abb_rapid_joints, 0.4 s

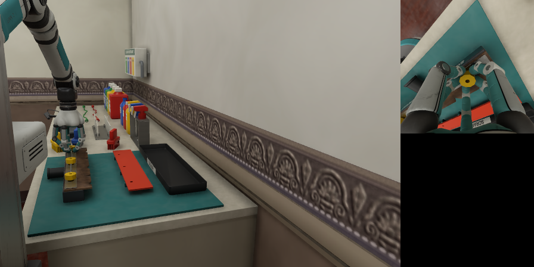R joints 3 55 76 0 49 79, 702 -28 67, 0 0 -100, 14 -99 0, 23, tips 0 -19 145, 19 -7 145, 11 17 146, -14 14 145, -18 -5 146. Torso joints 739. Camera -502 -309 411, 96 -17 -23, -17 -99 3
MoveAbsJ [2.6,55.0,76.1,0.0,49.0,79.2], vmax, fine, tool0;
g_MoveTo 23.3;
Set_thumb [0.0,-19.3,145.2];
Set_index [19.3,-6.6,145.2];
Set_middle [11.3,16.5,145.7];
Set_ring [-13.8,14.0,145.4];
Set_little [-18.3,-5.4,145.6];
Set_torso [738.9];

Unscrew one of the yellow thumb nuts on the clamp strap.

MoveAbsJ [2.6,54.8,76.2,0.2,48.9,29.1], vmax, fine, tool0;
g_MoveTo 8.3;
Set_thumb [0.0,3.2,129.8];
Set_index [-11.9,4.2,121.6];
Set_middle [-7.9,-11.8,120.8];
Set_ring [11.0,-9.0,121.4];
Set_little [13.7,4.7,120.7];
